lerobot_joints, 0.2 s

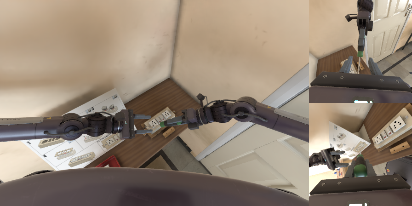R joints 57 63 -88 113 -31 18 123, 387 -54 219, -1 83 -55, 17 -54 -82, 29. L joints 70 71 -118 127 2 6 -144, 363 48 239, 27 -86 -44, -96 -19 -22, 49. Torso joints 923. Base. Head 4 57. Camera 125 5 771, 55 4 -84, 7 -100 0
{"right_j1.pos": 57.2, "right_j2.pos": 63.1, "right_j3.pos": -88.4, "right_j4.pos": 113.3, "right_j5.pos": -30.8, "right_j6.pos": 18.3, "right_j7.pos": 123.0, "right_grip.pos": 26, "left_j1.pos": 69.7, "left_j2.pos": 70.8, "left_j3.pos": -117.5, "left_j4.pos": 126.7, "left_j5.pos": 1.8, "left_j6.pos": 5.9, "left_j7.pos": -144.0, "left_grip.pos": 45, "t1.pos": 923.1, "forward.pos": 0.0, "left.pos": 0.0, "turn_left.pos": 0.0, "pan.pos": 4.0, "tilt.pos": 56.6}

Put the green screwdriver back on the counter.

{"right_j1.pos": 57.2, "right_j2.pos": 63.1, "right_j3.pos": -88.4, "right_j4.pos": 113.2, "right_j5.pos": -30.7, "right_j6.pos": 18.5, "right_j7.pos": 123.0, "right_grip.pos": 0, "left_j1.pos": 69.3, "left_j2.pos": 69.6, "left_j3.pos": -117.4, "left_j4.pos": 126.0, "left_j5.pos": 2.2, "left_j6.pos": 5.5, "left_j7.pos": -143.8, "left_grip.pos": 45, "t1.pos": 923.1, "forward.pos": 0.0, "left.pos": 0.0, "turn_left.pos": 0.0, "pan.pos": 4.0, "tilt.pos": 56.6}
